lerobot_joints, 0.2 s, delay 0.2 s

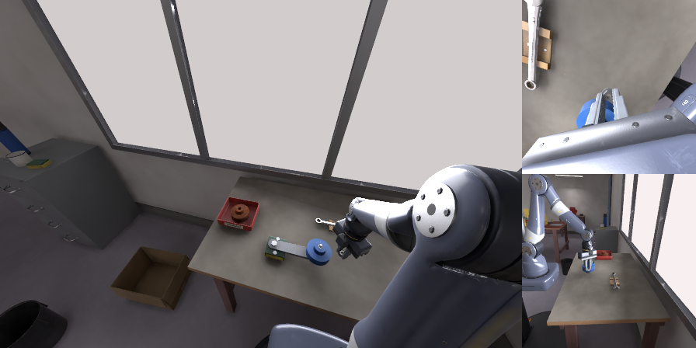R joints 4 23 109 0 48 -129, 403 -21 98, -1 0 -100, -81 -59 1, 16. Torso joints 468. Base. Camera 24 176 706, 75 21 -62, 27 -96 0
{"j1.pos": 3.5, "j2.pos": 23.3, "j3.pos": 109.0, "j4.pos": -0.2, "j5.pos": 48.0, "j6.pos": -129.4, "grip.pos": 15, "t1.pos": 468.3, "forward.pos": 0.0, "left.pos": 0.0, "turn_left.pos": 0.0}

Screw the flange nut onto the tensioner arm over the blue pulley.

{"j1.pos": -3.0, "j2.pos": 19.2, "j3.pos": 107.0, "j4.pos": 0.2, "j5.pos": 54.2, "j6.pos": -140.1, "grip.pos": 0, "t1.pos": 468.3, "forward.pos": 0.1, "left.pos": -0.1, "turn_left.pos": 0.0}
